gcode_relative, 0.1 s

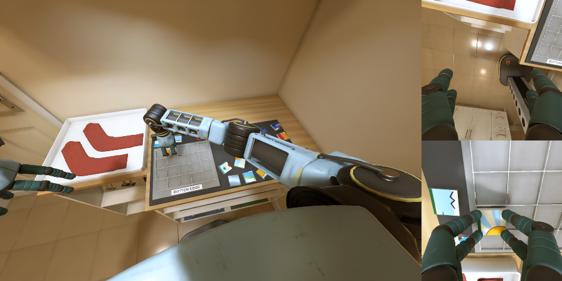R 523 21 54, 0 0 -100, -98 17 0, 29, tips 19 -23 131, 19 22 130, -19 22 130, -19 -23 130. L 362 331 282, 0 0 -100, 0 -100 0, 112, tips 19 66 131, 19 -66 131, -19 -66 131, -19 66 131. Base. Camera 121 -24 632, 54 -21 -82, -37 -93 0

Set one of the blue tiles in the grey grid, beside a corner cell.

T1 G91 G1 X0.4 Y-0.3 Z-1.9 A0.0 B0.0 C0.0 S13.9
